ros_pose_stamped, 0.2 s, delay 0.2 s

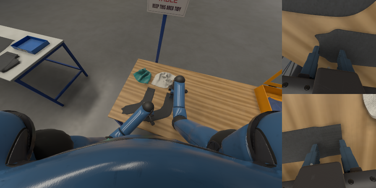R 538 -288 34, 0 0 -100, 94 -33 0, 44. L 324 -46 35, 0 0 -100, 19 -98 0, 40. Base. Head 0 60. Camera 97 0 817, 50 0 -87, 0 -100 0
right_pose: {position: {x: 0.5385, y: -0.2878, z: 0.0340}, orientation: {x: 0.815, y: 0.580, z: 0.000, w: 0.001}}
right_gripper: {position: 0.0438}
left_pose: {position: {x: 0.3241, y: -0.0458, z: 0.0347}, orientation: {x: 0.995, y: 0.096, z: -0.001, w: 0.000}}
left_gripper: {position: 0.0404}
base: {forward: 0.0000, left: 0.0000, turn_left: 0.000}
head: {pan: 0.001, tilt: 1.048}

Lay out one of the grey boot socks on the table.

right_pose: {position: {x: 0.5388, y: -0.2870, z: 0.0233}, orientation: {x: 0.815, y: 0.580, z: 0.000, w: 0.001}}
left_pose: {position: {x: 0.3263, y: -0.0495, z: 0.0231}, orientation: {x: 0.995, y: 0.095, z: -0.001, w: 0.000}}
head: {pan: 0.003, tilt: 1.046}
